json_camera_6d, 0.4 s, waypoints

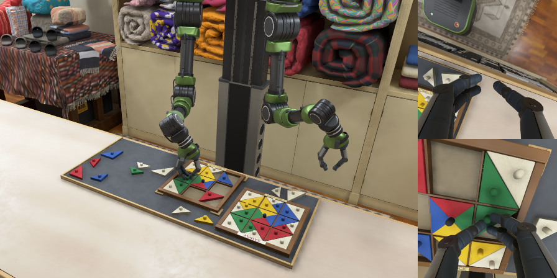R -85 151 1531, -5 87 48, -98 -14 16, 2, tips 0 -10 145, 12 13 147, -12 5 145. L 476 107 1452, -3 88 47, 98 12 -16, 20, tips 0 19 146, 12 -18 146, -12 -18 146. Base. Camera 1809, 3 -88 -48
{"right": {"position": [-0.085, 0.151, 1.531], "rotation": [-0.207, 0.464, -0.861, -0.977, -0.140, 0.159], "gripper": 0.002, "thumb": [0.000, -0.010, 0.145], "index": [0.012, 0.013, 0.147], "middle": [-0.012, 0.005, 0.145]}, "left": {"position": [0.476, 0.107, 1.452], "rotation": [0.194, -0.459, 0.867, 0.981, 0.117, -0.158], "gripper": 0.020, "thumb": [0.000, 0.019, 0.146], "index": [0.012, -0.018, 0.146], "middle": [-0.012, -0.018, 0.146]}, "base": [0.000, 0.000, 0.000]}

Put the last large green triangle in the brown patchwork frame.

{"right": {"position": [-0.091, 0.138, 1.524], "rotation": [-0.207, 0.475, -0.855, -0.977, -0.147, 0.155], "gripper": 0.012, "thumb": [0.000, -0.016, 0.145], "index": [0.012, 0.018, 0.147], "middle": [-0.012, 0.011, 0.145]}, "left": {"position": [0.476, 0.107, 1.452], "rotation": [0.194, -0.460, 0.867, 0.981, 0.116, -0.158], "gripper": 0.020, "thumb": [0.000, 0.018, 0.145], "index": [0.012, -0.019, 0.146], "middle": [-0.012, -0.019, 0.146]}, "base": [-0.001, 0.000, 0.000]}
